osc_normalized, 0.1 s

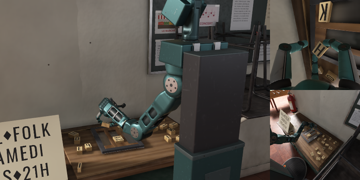R 691 78 97, 52 -12 -84, -66 56 -49, 51, tips 0 -32 151, 30 18 153, -30 18 153. Base. Camera -847 669 765, 86 -43 -28, -45 -89 1

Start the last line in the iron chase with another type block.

[0.004, 0.082, -0.007, -0.152, 0.017, 0.190, 0.51, 0.000, 0.000, 0.000, 0.000, 0.000, 0.000, 0.000, 0.000, 0.000, 0.000, 0.000, 0.000]
